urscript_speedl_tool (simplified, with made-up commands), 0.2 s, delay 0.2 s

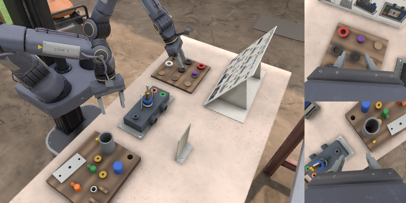R -140 669 587, 10 97 -22, -91 0 -42, 66. L 160 737 953, 48 86 -16, -30 -1 -95, 54. Base. Camera 806, 1 73 68, 100 -1 0

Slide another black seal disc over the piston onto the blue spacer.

right: speedl(in_tool([0.147, 0.075, 0.018, -0.06, -0.32, 0.60]), a=5)
right: rq_move(101)
left: speedl(in_tool([-0.003, 0.003, 0.009, 0.00, 0.00, 0.00]), a=5)
left: rq_move(129)
set_base([0.000, 0.000, 0.00])
